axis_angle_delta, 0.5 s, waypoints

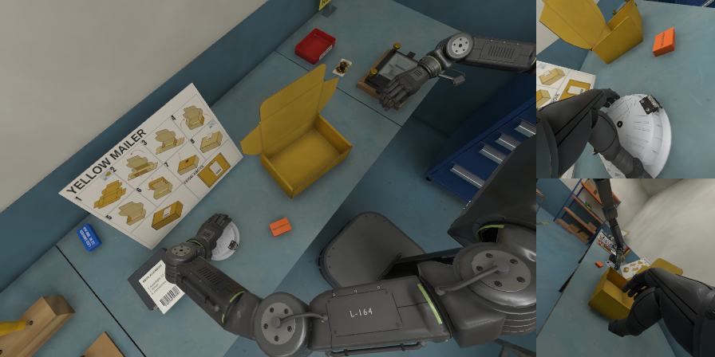R 398 -176 166, 9 43 -90, 19 88 44, 50, tips 12 8 104, 18 70 105, 3 71 105, -10 70 103, -23 73 92. L 494 467 9, 0 1 -100, -40 92 1, 81, tips 12 27 93, 18 -105 94, 3 -106 95, -10 -106 92, -24 -100 76. Base. Camera 287 425 800, 29 -24 -93, -69 -72 -3

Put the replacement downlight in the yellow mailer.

right position: 0.0 0.0 0.0; gripper: 4.9; thumb: 0.0 0.0 0.0; ring: 0.0 0.0 0.0
left position: 0.0 0.0 0.0; thumb: 0.1 -1.0 0.7; index: 0.0 0.7 0.5; middle: 0.0 0.5 0.4; ring: 0.0 1.0 0.7; little: 0.1 0.6 0.6
base: 0.0 0.0 0.0
